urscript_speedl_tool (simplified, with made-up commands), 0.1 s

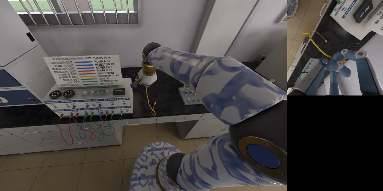R 11 385 444, -8 91 41, -19 -42 89, 14, tips 0 28 103, 8 0 127, -8 0 127. Base. Head -5 47. Camera 748, 0 73 68, 100 0 0

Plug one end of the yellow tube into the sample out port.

speedl(in_tool([0.125, -0.115, 0.084, 0.09, -0.05, 0.04]), a=5)
rq_move(233)
set_thumb([0.000, 0.000, 0.000])
set_index([0.000, 0.000, 0.000])
set_middle([0.000, 0.000, 0.000])
set_base([0.000, 0.000, 0.00])
set_head([0.00, 0.00])
